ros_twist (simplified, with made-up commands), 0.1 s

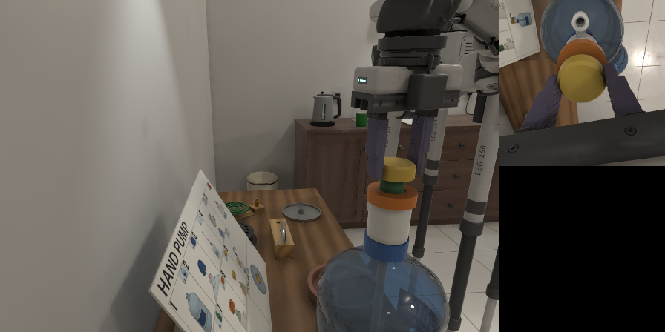R 759 351 374, -1 -1 -100, -96 28 0, 46. Base. Camera 1105 607 504, -45 -84 -31, -88 48 -2

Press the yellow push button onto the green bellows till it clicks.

twist: {linear: {x: -0.003, y: -0.004, z: -0.017}, angular: {x: 0.00, y: 0.00, z: 0.00}}
gripper: {position: 0.036}
cmd_vel: {linear: {x: 0.000, y: 0.000}, angular: {z: 0.00}}
